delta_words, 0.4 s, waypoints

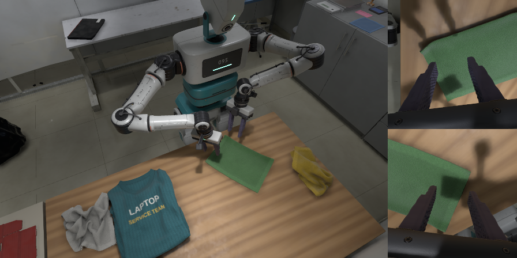R 61 922 596, 19 98 9, -89 13 43, 56. L 187 922 709, -7 97 -24, 71 -12 -70, 53. Base. Camera 1835, -2 78 62, 100 3 0

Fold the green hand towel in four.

R left 4 down 9 near 6 tipaway 5 cw 10 tipright 1 open 3 L left 32 down 9 away 18 ccw 10 tipleft 2 open 5
